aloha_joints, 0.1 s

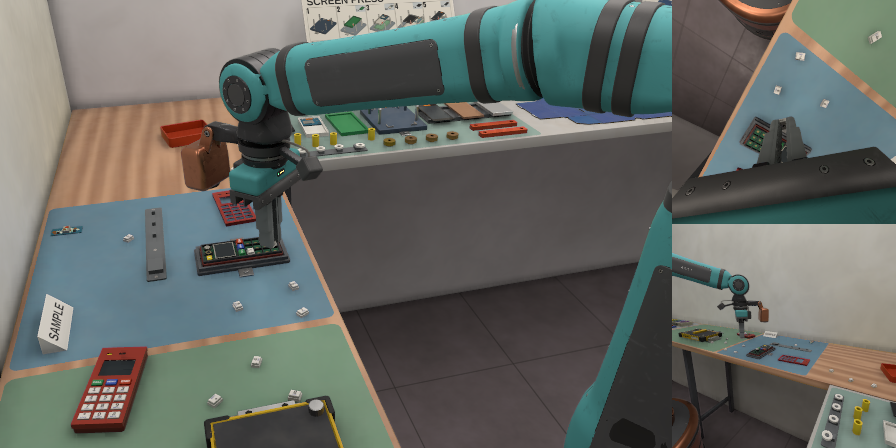R joints 26 -9 114 0 75 -8, 506 -215 905, -1 0 -100, 30 95 0, 8. Camera 267 543 1372, 16 -86 -49, -98 -18 0
[0.450, -0.153, 1.998, -0.001, 1.300, -0.147, 0.08]

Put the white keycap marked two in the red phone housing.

[0.469, -0.114, 1.960, 0.001, 1.300, 0.033, 0.07]
